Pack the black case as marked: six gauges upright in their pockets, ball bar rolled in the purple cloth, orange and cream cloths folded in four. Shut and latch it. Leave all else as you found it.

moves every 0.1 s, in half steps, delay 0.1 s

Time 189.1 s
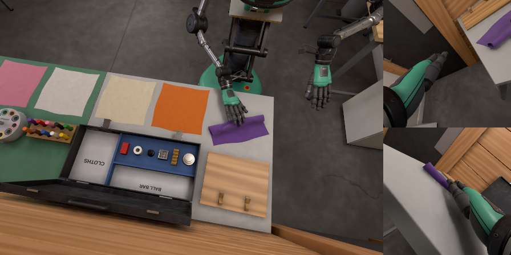C569 R555728354508586449525448418029t556604574i527644597m505653602r482645597l460621588e510699476 L635696369500600491498509600030t556396575i527357597m504347602r482355597l460377585e708642443

R500504500
R500504500
R500504500
R500502500
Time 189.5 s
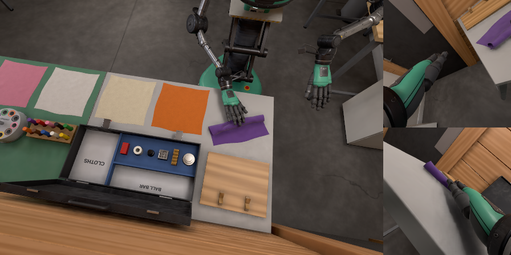C569 R555729354508586449525449418029t556604574i527644597m505653602r482645597l460621588e510699476 L635696369500600491498509600030t556396575i527357597m504347602r482355597l460377585e708642443

R500502500
R500504500
hold
hold
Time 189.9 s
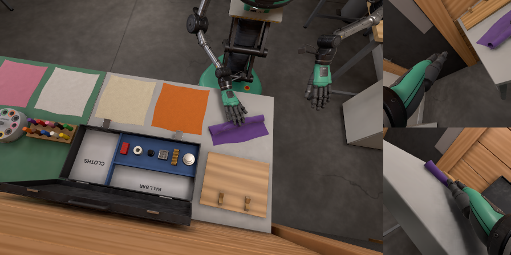C569 R555730354508585449525448418030t556604574i527644596m505653602r482645597l460621588e510699476 L635696369500600491498509600030t556396575i527357597m504347602r482355597l460377585e708642443

hold
hold
R502502496
R502504492
R504504488i499499501
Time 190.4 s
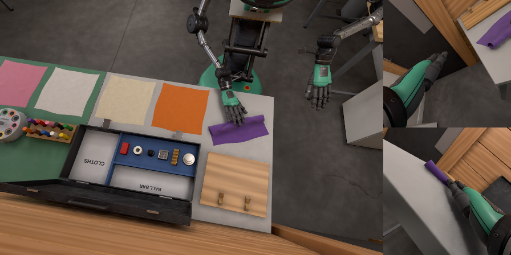C569 R555730354509585449525448418030t556604574i527644596m505653602r482645597l460621588e511699475 L635696369500600491498509600030t556396575i527357597m504347602r482355597l460377585e708642443

R504504486i499498502
R504504484
R504504484
R504502484
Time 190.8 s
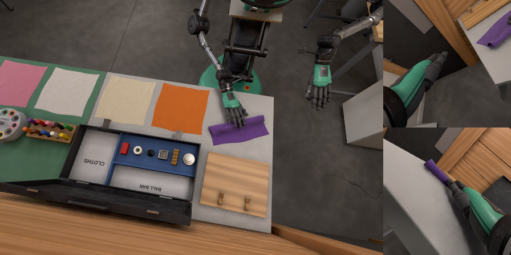C569 R556731351509585449525448418030t556604574i526644596m505653602r482645597l460621588e512699472 L636696369500600491498509600030t556396575i527357597m504347602r482355597l460377585e708642443

R504502484i501498503
R504502484l500503497
R504502482l500503496
R504504482l499503495
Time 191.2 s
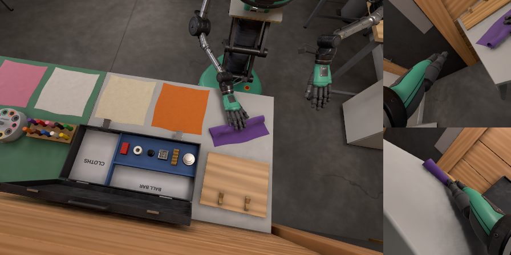C569 R557731347509585448525448418030t556604574i527644596m505653602r482645597l460622586e514698469 L635696370500600491498509600030t556396575i527357597m504347602r482355597l460377585e708642443

R504504484i500497503l500501499
R504504484l500499501
R504502484i500497503
R502502482
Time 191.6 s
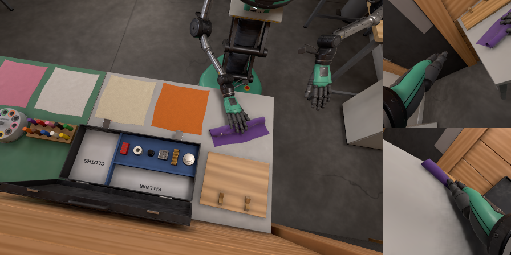C569 R558731344509585448525448418029t556604574i527643597m505653602r482645597l460624584e515697466 L635696369500600491498509600030t556396575i527357597m504347602r482355597l460377585e708642443

R504502482
R504504480i500499501
R504504484
R502504490
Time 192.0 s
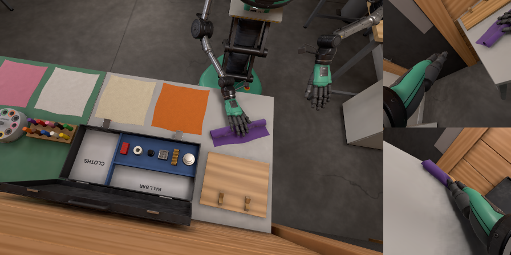C569 R559731340509585448525448418029t556604574i527642598m505653602r482645597l460623585e517696463 L635696370500600491498509600030t556396575i527357597m504347602r482355597l460377585e708642443

hold
Ri500500501
hold
Rt499500501
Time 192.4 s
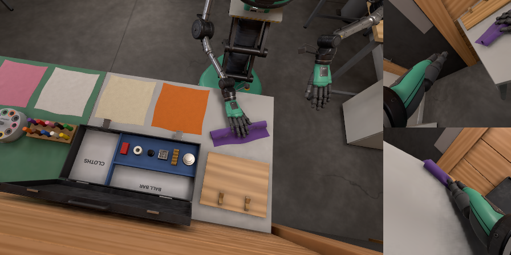C569 R559731340509585448525448418030t556604574i527644596m505653602r482645597l460623585e517696462 L635696370500600491498509600030t556396575i527357597m504347602r482355597l460377585e708642443

Ri500498502
R498502500i500499501
R498494500t501499501i499498502
R498484502i499497503
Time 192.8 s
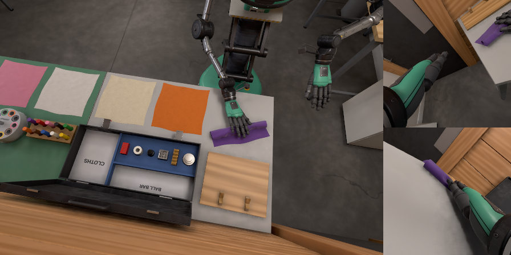C569 R559731340509585448525448418030t555604574i527644596m505653602r482645597l460623585e517696462 L636696369500600491498509600030t556396575i527357597m504347602r482355597l460377585e708642443

R498480512500502502500i500498502
R497482524500504502500t499500499i500500499
R497486534502506502500t499501499
R495488536502506500500i500501499
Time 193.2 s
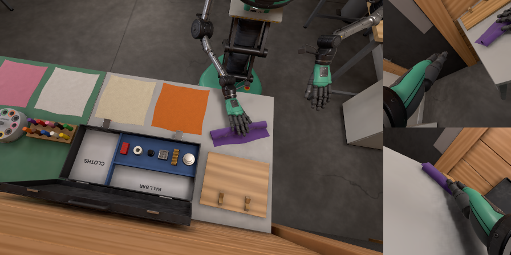C569 R559728343507586449524449418029t555604575i526642598m505653602r482645597l460623585e516697466 L635696369500600491498509600030t556396575i527357597m504347602r482355597l460377585e708642443

R497502526502504500500
R498512512
R502512502
hold
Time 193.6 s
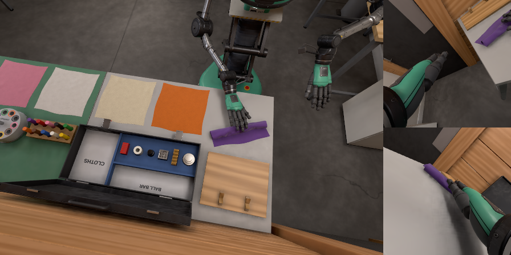C569 R558729347506586450522450416029t556604574i526643597m505653602r482645597l460623585e517699470 L635696369500600491498509600030t556396575i527357597m504347602r482355597l460377585e708642443

Rt501500500
hold
Rt501499500
Rt499500500
R498502500t498501500
hold
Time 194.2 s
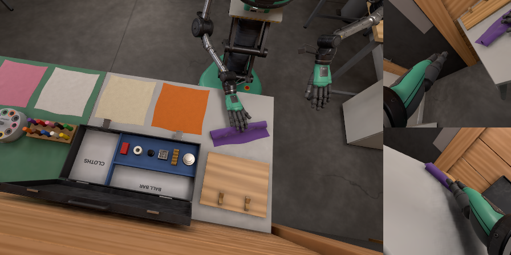C569 R558729347506586450522450416029t557603574i526643597m505653602r482645597l460623585e517699470 L635696369500600491498509600030t556396575i527357597m504347602r482355597l460377585e708642443

R500504500t499500500
R500504500t499500500
R500504500
R500504500
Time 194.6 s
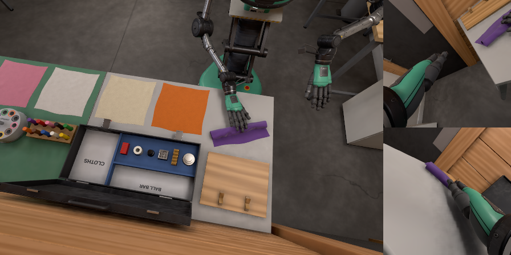C569 R558730347506586449522449417029t555604574i526644596m505653602r482645597l460623585e517699470 L635696369500600491498509600030t556396575i527357597m504347602r482355597l460377585e708642443

R500506500t501500500
hold
R500504500
Ri501498503
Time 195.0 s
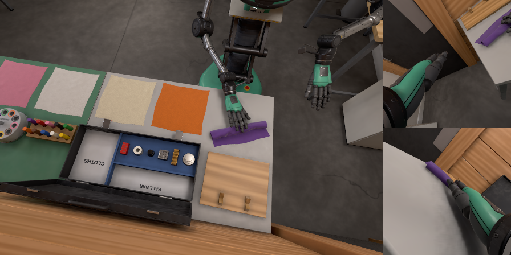C569 R558730347506586449522449417030t556604574i526645595m505653602r482645597l460623585e518699470 L635696369500600491498509600030t556396575i527357597m504347602r482355597l460377585e708642443

Ri501497504
hold
Ri500496505
hold
Ri500495505
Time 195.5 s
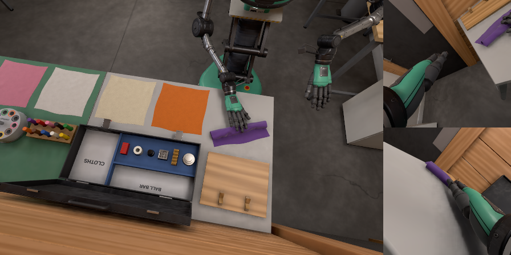C569 R558730347506586449522449417030t556604574i527645595m505653602r482645597l460623585e518699470 L635696369500600491498509600030t556396575i527357597m504347602r482355597l460377585e708642443

R500502498i500495505
R502504494i500495505
R502504490
R502504486i500495506
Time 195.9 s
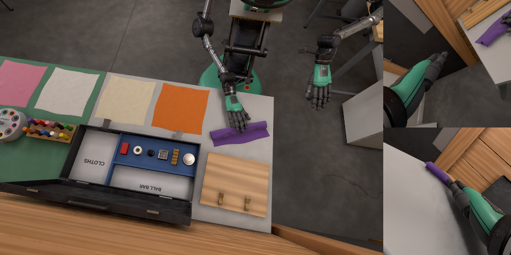C569 R558730346506586449522449417029t556604574i527644596m505653602r482645597l460623585e518699469 L636696370500600491498509600030t556396575i527357597m504347602r482355597l460377585e708642443

R504504484
R504504484
R504504484
R504504482
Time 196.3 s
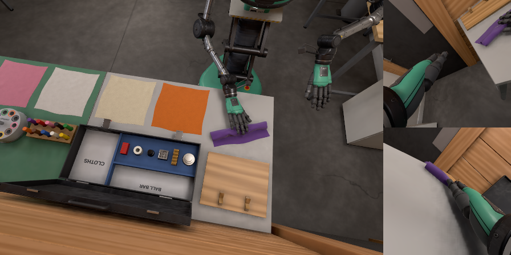C569 R559730343506586449522449417029t556604574i527643597m505653602r482645597l460623585e519698466 L635696370500600491498509600030t556396575i527357597m504347602r482355597l460377585e708642443

R504504482i501496504
R502504482
R502504484
R504502484i500498503
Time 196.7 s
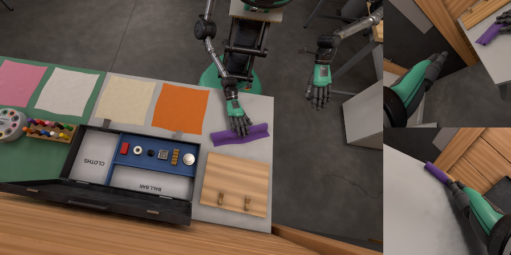C569 R560731339506586449521449417028t556604574i527642598m505653602r482645597l460623585e521697463 L636696369500600491498509600030t556396575i527357597m504347602r482355597l460377585e708642443

R504502482
R504504482i500498502
R504504482
R502504482i500498502
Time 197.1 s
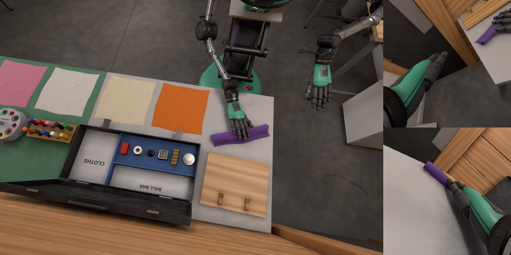C569 R561731336506586449521449417028t556604574i527642599m505653602r482645597l460623585e522695459 L636696369500600491498509600030t556396575i527357597m504347602r482355597l460377585e708642443

R502502482i500499501
R502502484
R504502490t499500501i499500500
hold
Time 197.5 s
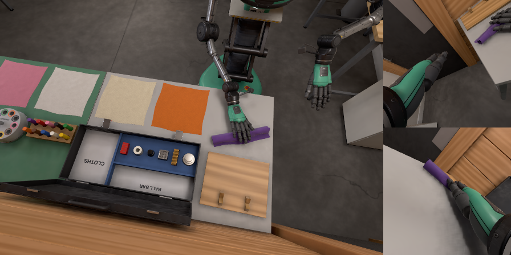C569 R561731333506586449522449417028t556604574i527642598m505653602r482645597l460623585e524694456 L635696369500600491498509600030t556396575i527357597m504347602r482355597l460377585e708642443

Rt500499501
Rt501499501i501500500
Rt500499501
R500496500i501501499
R500486500
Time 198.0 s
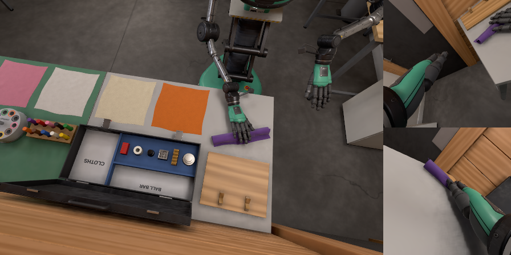C569 R561731333506586449522449417029t556604574i527643598m505653602r482645597l460623585e524694456 L635696369500600491498509600030t556396575i527357597m504347602r482355597l460377585e708642443

R498480504t499500500
R498478514498502500500
R493486528498506500500
R493490536498508500500
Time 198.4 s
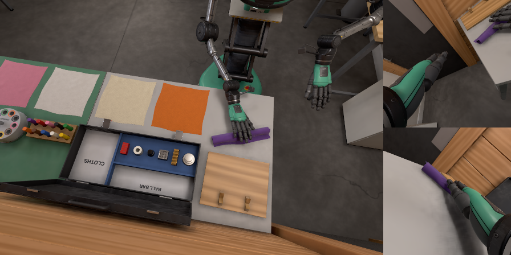C569 R561728335505586449521449417030t555603575i527643597m505653602r482645597l460623585e523696460 L635696369500600491498509600030t556396575i527357597m504347602r482355597l460377585e708642443

R491496530
R496508516i499500500
R498512504
hold
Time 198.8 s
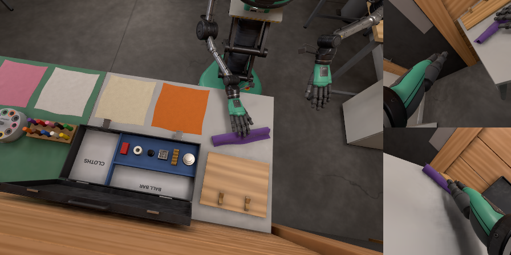C569 R560728340504586448518449416030t555603575i527643597m505653602r482645597l460623585e523698464 L636696369500600491498509600030t556396575i527357597m504347602r482355597l460377585e708642443

hold
hold
R500500500
R500502500
R500504500
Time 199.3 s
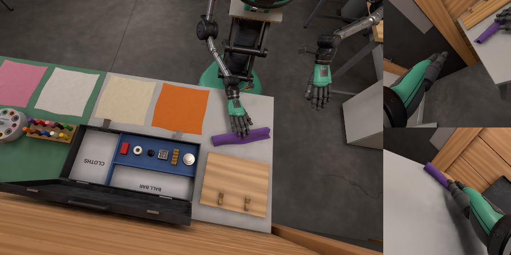C569 R560729340504586448518449416030t555603575i526643597m505653602r482645597l460623585e523698464 L635696369500600491498509600030t556396575i527357597m504347602r482355597l460377585e708642443

hold
R500504500
hold
R500504500
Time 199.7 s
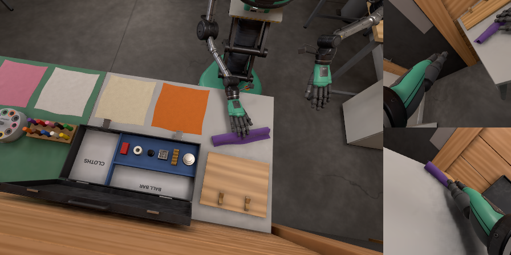C569 R560730339504586448518449416030t555603575i526643597m505653602r482645597l460623585e524698464 L635696369500600491498509600030t556396575i527357597m504347602r482355597l460377585e708642443

hold
R500504502
R500504502
R500504500i501500500
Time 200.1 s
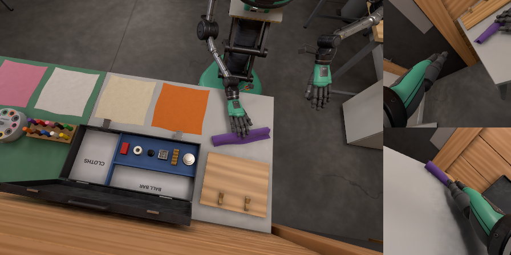C569 R560730340504585448518448416030t555603575i526644596m505653602r482645597l460623585e524698464 L635696369500600491498509600030t556396575i527357597m504347602r482355597l460377585e708642443

R500504500i501499501
hold
hold
Ri500497503
